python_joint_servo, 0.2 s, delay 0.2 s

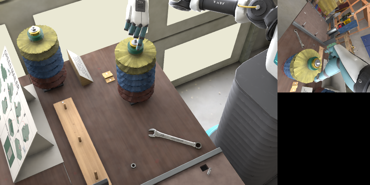R joints 51 65 111 98 -100 -34, 456 -375 354, 25 -9 -96, 42 91 2, 70, tips 15 -11 123, 15 104 124, 6 43 74, -10 40 66, -21 39 60. Torso joints 271. Base. Camera 942 383 1242, -32 -49 -81, -83 55 0
arm.servo_j([0.885, 1.133, 1.945, 1.717, -1.751, -0.590])
arm.gripper.move(0.070)
arm.move_thumb(0.015, -0.011, 0.123)
arm.move_index(0.015, 0.104, 0.124)
arm.move_middle(0.006, 0.043, 0.074)
arm.move_ring(-0.010, 0.040, 0.066)
arm.move_little(-0.021, 0.039, 0.060)
torso.move(0.271)
base.move(0.000, 0.000, 0.000)

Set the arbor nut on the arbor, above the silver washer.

arm.servo_j([0.966, 0.871, 2.062, 1.488, -1.868, -0.397])
arm.gripper.move(0.041)
arm.move_thumb(0.015, 0.009, 0.116)
arm.move_index(0.015, 0.082, 0.112)
